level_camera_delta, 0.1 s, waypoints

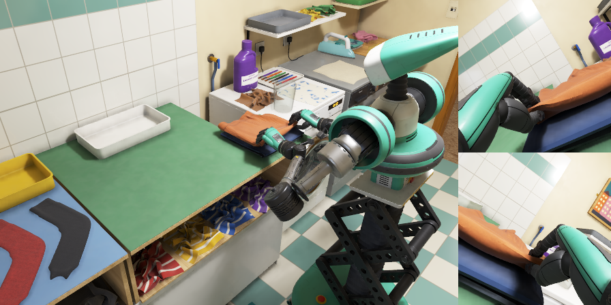R 292 859 1529, -61 65 45, -47 -76 45, 3, tips 16 34 124, 22 51 126, 9 53 127, -13 49 122, -27 49 109. L 150 853 1383, -43 64 64, 46 76 -45, 2, tips 16 -34 124, 22 -51 126, 4 -51 126, -13 -49 123, -27 -49 110. Base. Camera 1791, 0 55 83, 100 0 0

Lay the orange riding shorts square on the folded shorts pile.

R509506491502500501497t505542476i496472484m496485492r500499499l500501500 L504506495496500497499t505458476i496528485m501514493r501502499l500500500 B500500500
